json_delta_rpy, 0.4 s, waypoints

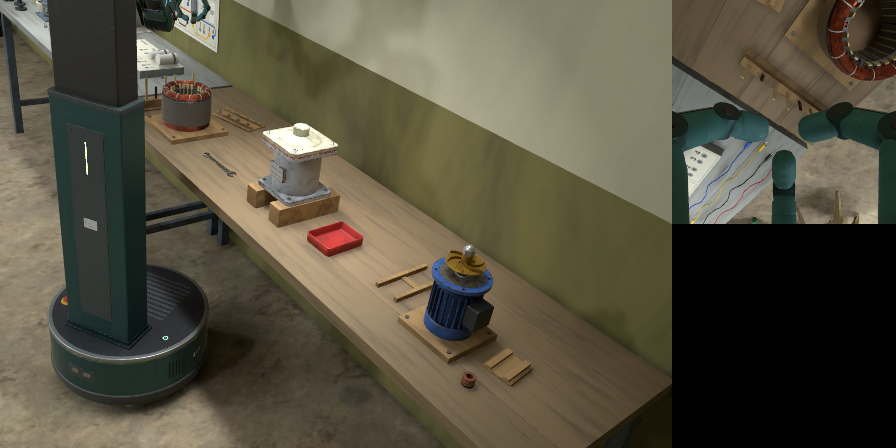R 557 121 336, 1 0 -100, -92 39 0, 25, tips 0 -21 136, 18 10 137, -18 10 137. Base. Camera -1517 -1132 986, 83 24 -51, 36 -93 13

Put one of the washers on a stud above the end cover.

{"arm": {"position": {"x": 6.2, "y": 0.5, "z": -3.5}, "rotation": {"roll": 0.0, "pitch": 0.3, "yaw": 0.0}, "grip": 0.18, "thumb": {"thumb_x": 0.0, "thumb_y": -0.5, "thumb_z": 0.0}, "index": {"index_x": 0.3, "index_y": 0.0, "index_z": 0.2}, "middle": {"middle_x": -0.3, "middle_y": 0.0, "middle_z": 0.2}}, "base": {"forward": 37.8, "left": -0.1, "turn_left": -0.8}}
